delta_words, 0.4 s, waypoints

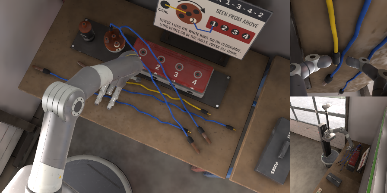R -159 1497 428, -38 93 2, -24 -8 -97, 29, tips 0 -27 158, 30 124 157, 0 25 160, -30 124 157. Base. Camera 1507, 0 97 23, 100 0 0

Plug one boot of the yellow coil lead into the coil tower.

R down 8 away 2 ccw 2 tipleft 1 open 1t500500500i500499501m500500499
